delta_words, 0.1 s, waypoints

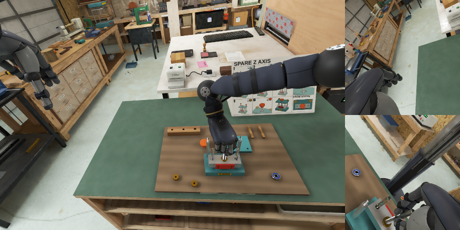R 129 495 366, 1 100 0, 33 0 -94, 4, tips 15 36 124, 24 54 125, 7 56 125, -10 40 64, -21 40 58. L -288 149 300, 0 100 0, 44 0 -90, 96, tips 15 12 123, 21 -106 124, 4 -106 125, -13 -107 122, -28 -104 102. Base. Camera 646, -9 64 76, 99 13 0

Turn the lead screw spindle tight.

R right 1 down 1 cw 44 close 4t501506498i499498499m499496498r500500497l501501496 L up 1 B500500501
